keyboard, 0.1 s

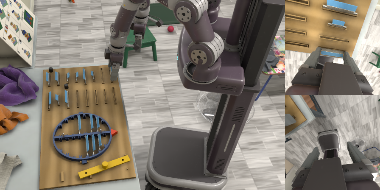R 38 984 1317, 0 100 0, 14 0 99, 94. L -79 1037 1171, -14 99 -2, -17 -1 99, 77. Base. Camera 1072, 4 71 70, 100 -5 0

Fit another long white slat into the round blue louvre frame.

L> x13
